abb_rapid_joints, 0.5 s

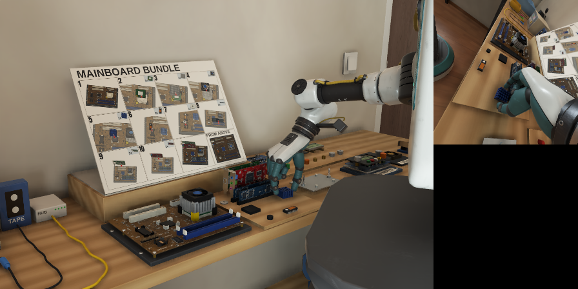R joints 0 68 63 108 -72 -84, 330 -594 30, 1 1 -100, 65 76 1, 25, tips 15 19 125, 15 74 126, 6 44 74, -10 40 67, -21 39 60. Torso joints 383. Base. Camera 86 490 432, 36 -90 -26, -93 -37 1
MoveAbsJ [0.1,67.9,63.5,108.2,-72.0,-84.0], vmax, fine, tool0;
g_MoveTo 24.9;
Set_thumb [14.8,19.2,124.6];
Set_index [15.3,74.3,125.8];
Set_middle [6.4,43.8,73.8];
Set_ring [-9.7,40.0,66.6];
Set_little [-21.4,38.9,60.1];
Set_torso [383.1];
Set_base [0.0,0.0,0.0];

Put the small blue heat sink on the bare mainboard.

MoveAbsJ [1.0,67.0,62.7,107.0,-72.4,-84.4], vmax, fine, tool0;
g_MoveTo 17.0;
Set_thumb [14.8,25.2,124.6];
Set_index [15.3,68.3,125.8];
Set_middle [6.3,43.8,73.9];
Set_ring [-9.6,40.1,66.3];
Set_little [-20.7,38.6,59.7];
